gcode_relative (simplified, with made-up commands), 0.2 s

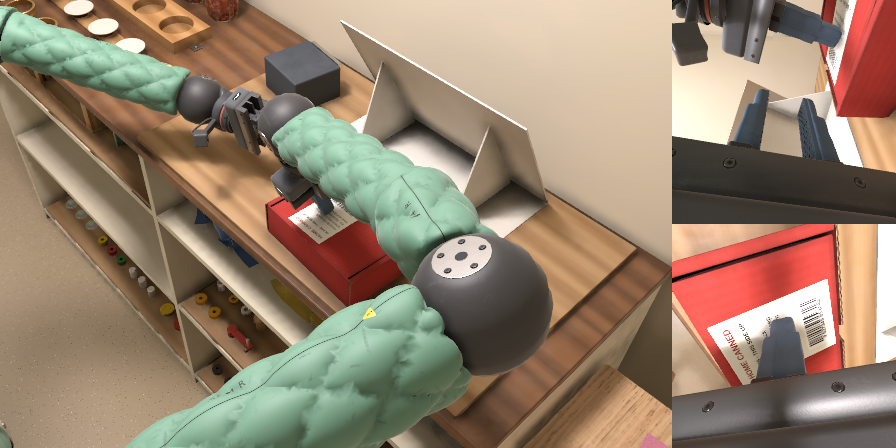R 722 212 90, 30 5 -95, 94 15 31, 0. L 723 324 142, 43 -90 2, 19 7 -98, 30. Base. Camera 306 -531 939, 35 59 -72, 87 -50 1

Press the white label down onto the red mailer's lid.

T1 G91 G1 X0.9 Y-3.1 Z6.6
T2 G91 G1 X0.6 Y0.3 Z-0.5
